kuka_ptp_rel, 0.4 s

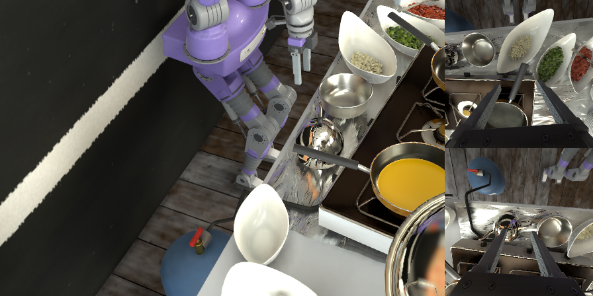R joints 32 6 93 5 81 -31, 379 -413 1016, 3 0 -100, 2 100 0, 52. L joints -22 37 63 -3 82 22, 545 -46 1084, 0 0 -100, 0 100 0, 80. Torso joints 277. Camera 847 -1561 2022, -39 58 -72, 88 46 -11

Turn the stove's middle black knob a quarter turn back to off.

R: PTP_REL {A1 -8.36, A2 9.45, A3 4.21, A4 -0.28, A5 -4.59, A6 10.82}
R: GRIP(38.1)
L: PTP_REL {A1 -0.01, A2 -0.06, A3 0.03, A4 -0.01, A5 -0.01, A6 0.01}
